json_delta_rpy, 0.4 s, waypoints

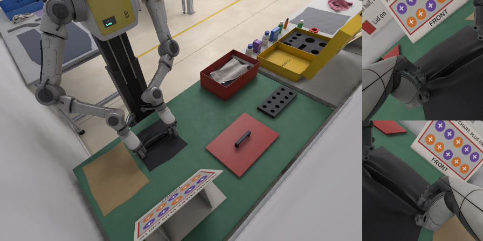R 591 -308 836, 0 0 -100, 100 -3 0, 23, tips 15 31 133, 25 67 135, 7 73 135, -11 45 65. L 599 -111 836, 1 0 -100, -100 3 -1, 21, tips 17 -39 132, 25 -66 134, 7 -85 135, -11 -45 61. Base. Camera 1172 -386 1727, -52 33 -79, 65 75 -11

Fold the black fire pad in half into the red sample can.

{"right": {"position": {"x": -0.2, "y": 0.7, "z": -0.6}, "rotation": {"roll": 0.0, "pitch": 0.1, "yaw": 0.0}, "grip": 0.23, "thumb": {"thumb_x": -1.0, "thumb_y": -2.0, "thumb_z": 0.0}, "middle": {"middle_x": 0.0, "middle_y": -0.5, "middle_z": 0.2}, "ring": {"ring_x": 0.0, "ring_y": -1.0, "ring_z": 3.1}}, "left": {"position": {"x": -2.4, "y": 0.6, "z": -2.6}, "rotation": {"roll": -0.1, "pitch": 0.5, "yaw": 0.6}, "grip": 0.25, "thumb": {"thumb_x": -1.6, "thumb_y": 5.8, "thumb_z": 1.6}, "index": {"index_x": 0.0, "index_y": -1.5, "index_z": 0.6}, "middle": {"middle_x": -0.1, "middle_y": 5.4, "middle_z": -0.3}, "ring": {"ring_x": 0.0, "ring_y": 0.0, "ring_z": 2.5}}, "base": {"forward": 0.0, "left": -0.8, "turn_left": 0.0}}
